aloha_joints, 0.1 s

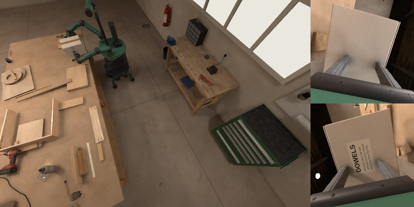R joints 39 44 27 78 66 95 -27, 559 -134 219, 5 100 -1, 0 -1 -100, 80. L joints 55 54 57 80 48 81 -19, 557 125 221, 5 -100 1, 1 1 100, 80. Torso joints 533. Base. Camera 247 2072 1493, -25 -38 -89, -87 49 4
[0.956, 0.943, 0.996, 1.394, 0.833, 1.419, -0.340, 0.72, 0.686, 0.765, 0.479, 1.359, 1.147, 1.661, -0.475, 0.73, 0.533, 0.000, 0.000, 0.000]

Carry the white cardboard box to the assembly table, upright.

[0.953, 0.913, 1.013, 1.437, 0.847, 1.383, -0.350, 0.73, 0.679, 0.743, 0.495, 1.400, 1.170, 1.642, -0.487, 0.73, 0.534, -0.001, -0.003, -0.008]
